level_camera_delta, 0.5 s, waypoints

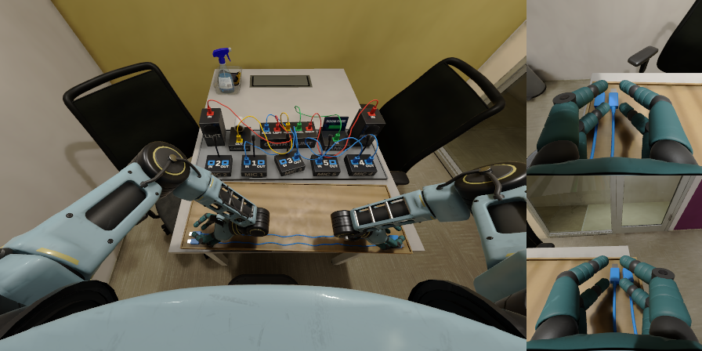R 436 630 168, 91 42 -2, -2 0 -100, 14, tips 19 -15 131, 19 15 131, -19 15 131, -19 -15 131. L -215 631 181, -91 42 1, 1 0 100, 14, tips 19 14 131, 19 -16 131, -19 -14 131, -19 15 131. Base. Head 0 57. Camera 688, 0 84 54, 100 0 0

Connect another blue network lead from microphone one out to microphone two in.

R507523500500501500489t500503499i500496499m500496500r500504500 L495521499500500500495t500499500i500503500m500501500r500496500 B500500500
